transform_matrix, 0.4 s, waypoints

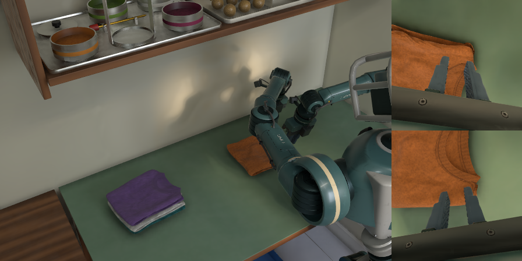R 466 7 80, 26 14 -95, 16 -98 -10, 24. L 611 27 81, 12 16 -98, 15 -98 -14, 25. Base. Camera -588 769 1075, 75 -28 -59, -38 -93 -4
right matrix: 0.951 0.159 0.264 0.466 0.125 -0.982 0.142 0.007 0.282 -0.102 -0.954 0.080; gripper: 0.024
left matrix: 0.982 0.146 0.123 0.611 0.126 -0.979 0.157 0.027 0.144 -0.139 -0.980 0.081; gripper: 0.025
base: 0.000 0.000 0.000

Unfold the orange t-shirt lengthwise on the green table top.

right matrix: 0.951 0.160 0.264 0.466 0.126 -0.982 0.141 0.008 0.282 -0.101 -0.954 0.080
left matrix: 0.981 0.146 0.124 0.611 0.126 -0.980 0.155 0.028 0.144 -0.137 -0.980 0.081
base: 0.001 -0.011 -0.008
